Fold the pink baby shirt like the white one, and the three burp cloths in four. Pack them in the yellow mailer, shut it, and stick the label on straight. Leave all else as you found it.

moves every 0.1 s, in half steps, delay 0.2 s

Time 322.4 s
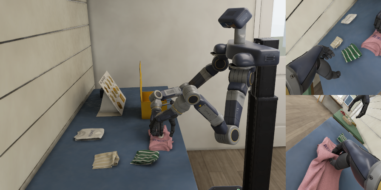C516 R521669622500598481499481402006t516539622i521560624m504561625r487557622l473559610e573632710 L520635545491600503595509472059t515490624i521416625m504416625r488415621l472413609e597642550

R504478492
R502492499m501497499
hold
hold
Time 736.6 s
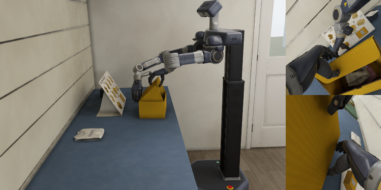C516 R492654745503600500486500401084t515497625i519598625m504596626r487597621l473595607e549588820 L521624736472596504595529488049t515485625i521421625m504421626r488420622l472419609e543569655

hold
hold
Ri504498500
hold
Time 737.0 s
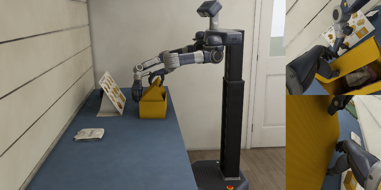C516 R492654745503600500486500401084t515497625i521597625m504596626r487597621l472597606e549588820 L521624735472596504595529488050t515486624i521421625m504421626r488420622l472419609e543569655

hold
Ri503499500 Lt500496500
hold
Lt500497501i500502500m500502500r500502500l500502500
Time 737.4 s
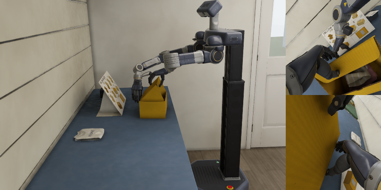C516 R492654745503600500487500401083t515497625i522596625m504596626r487597621l472597606e549588820 L521624735472596504595529488050t515486624i521421625m504421626r488420622l472419609e543569655

Ri502499501 L504504499499500496500t500493500i500503500m500502499r500506500l500506500
L510508499497500492500t501485498i500507499m500504499
R508500499500496500500 L515512499499500498500t501478496i500510499m500505499
L515514499500500506500t500501500i500499500m500500501r500498500l500498500e497508503
Ri501499500e502510493 L516518499502500512500e497508510
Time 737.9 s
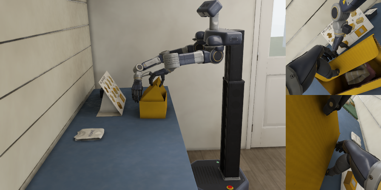C516 R492654745503600500487500401083t515497625i522596626m504596626r487597621l472597606e549588820 L523626735474597503596526488038t515478623i521426625m504425625r488426622l472424609e543570655

R506500498 L518522498503500514500t499508501l500497500
L516522499501500515500t499504501i501498501m500499500
L514520497501500515500r500499500
Ri501500500 L514520497503500514500t500499500
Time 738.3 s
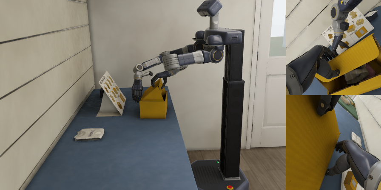C516 R492654745503600500487500401083t515497625i522596626m504596626r487597621l472597606e549589820 L526630735465594505593535488048t515486624i521423625m504423626r488423622l472421609e542573658

L514520497503500514500t500499500i500501500r500501500
L515522499501500515500t501491499i499505499m500502499r500506500l500505500
L513522500501500516500t501490499m500503499
Ri501500500 L510522499501500516500r500502500
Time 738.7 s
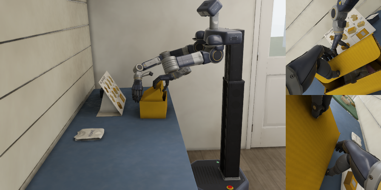C516 R492654745503600500488500401083t515497625i521596625m504596626r487597621l472597606e549589820 L528633735456589506589545488050t515488625i521422626m504422625r488424622l472422609e542578661

L512522498503500514500r500502499e497518522
L512524498503500514500
L512524498503500514500
L508516499501500510500t500493499r500501500
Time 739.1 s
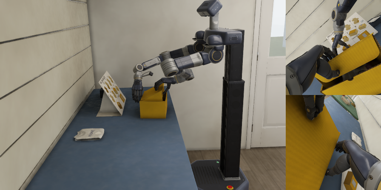C516 R492654745503600500488500401083t515497625i521596625m504596626r487597621l472597606e549589820 L529637734447584507584554489047t515486624i521423625m504423625r487425622l472426609e541582665

Li500504499
hold
Lt500494500
Ri500499500 Lt500495500i500503500
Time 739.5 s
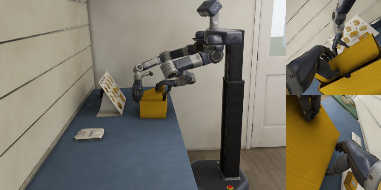C516 R492654745503600500488500401084t515497625i521596625m504596626r487597621l472597606e549589820 L530639734441581508580559489047t515485624i521423625m504423625r487425622l472426609e541585668

L504506501501500502500
L506510500502500506500t500496500i500502500r500501500e506520498
Ri501500500 L506508500499500498500t500498500i500501500m500501500e506516487
Ri501501500 L506502498497500484500t500501500i500500499m500499500r500499500e503494478
L506496500499500477500t500501500i500499500m500498500r500498500l500498500
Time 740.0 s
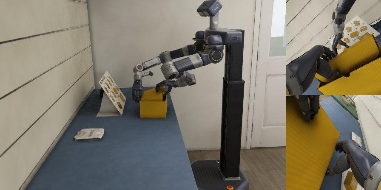C516 R493654745503600500488500401083t515497625i521595625m504596626r487597621l472597606e549590820 L531641734441580508579560489049t515486625i521423625m504423625r487425622l472426609e542588668

L506496500499500477500t500499500m500499500r500499500
L504498499497500480500t500499500i500499500m500499500r500499500l500497500
L506498498498500482500t500501500i500497500m500497500r500495500l500494500
L506498500499500484500t501501500i500495500m500496500r500491500l501491500
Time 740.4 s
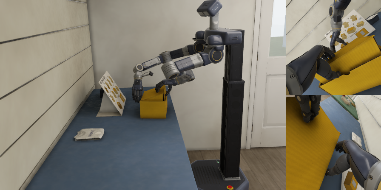C516 R493654745503600500488500401083t515497625i521596625m504596626r487597621l472597606e549590820 L532640734454589506588546488057t514491625i521420625m504419625r487423622l472424609e543585663

L506498500499500485500i500495500m500496500l500490500
L506498498498500488500t500503500i500494500m501494501r500494500l501492500e501488489
L508498499499502490500i500495500l500497500
L508500499499500492500t500504500i500494500m500494500r500496500l500496499
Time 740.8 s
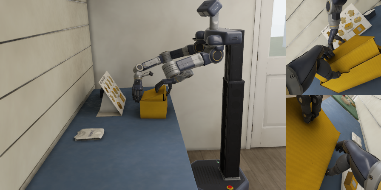C516 R493654745503600500488500401083t515497625i521596625m504596626r487597621l472597606e549590820 L533640734464593505592536488064t515492625i521413625m504413625r487414622l472412609e543583660

L506500500499500492500t500503500i500497500m500495500
L506500500500500494500t500505500i500497500m500494500r500495500l500495498
L508500497500500494500i500498500m500495500r500496500l500496499
L510504499499500492500t500504499i500497500m500495499r500496500l500496499
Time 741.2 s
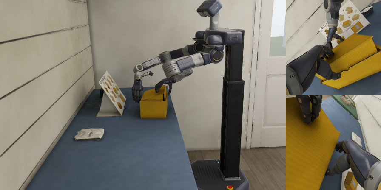C516 R493654745503600500488500401083t515497625i521596625m504596626r487597621l472597606e549589820 L535640734470595504594531487075t515496625i521407625m504406625r487409622l472408608e543583659

L510510499499500490500
L508516499497500492500t500502500m500499500
Ri501501500 L508518499498500494500t500501500i500502500m500502500
L506516500498500494500i500503501m500503501
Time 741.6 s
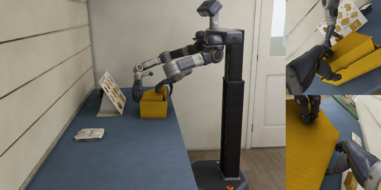C516 R493654745503600500488500401083t515497625i521596625m504596626r487597621l472597606e549589820 L536642734475597503596525487083t515500624i521403625m504401625r487406622l472406607e544584658

L504516499500500494500m500504500e501498497
L504510499i500503501m500505501
L504504499i500503500
Li500503500m500505500
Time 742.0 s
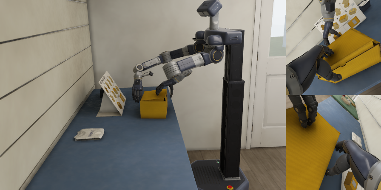C516 R493654745503600500488500401084t515497625i522597625m504596626r487597621l472597606e549590820 L537645733478598503597522487082t515501624i521405626m504403625r487406622l472406607e544584658

Ri500499500 Lm500505500
hold
Ri499499500 Lm500504500
hold
Lm499505500
R496494501 L504504501m499505501
R489486499 L504506501
